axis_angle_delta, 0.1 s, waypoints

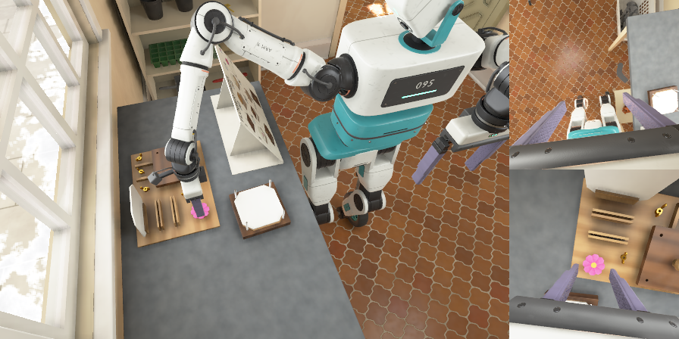R 145 -632 898, 0 0 -100, -100 -5 0, 70. L 369 -56 1165, 0 0 -100, 0 -100 0, 128. Base. Camera 650 -576 1769, -55 14 -83, 26 97 -1

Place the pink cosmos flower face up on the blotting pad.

right position: 0.0 0.0 -1.6; rotation: -0.35 0.94 0.02 0.5
left position: 0.0 0.0 0.0; rotation: 0.68 -0.69 -0.25 0.1
base: 0.0 0.0 0.0
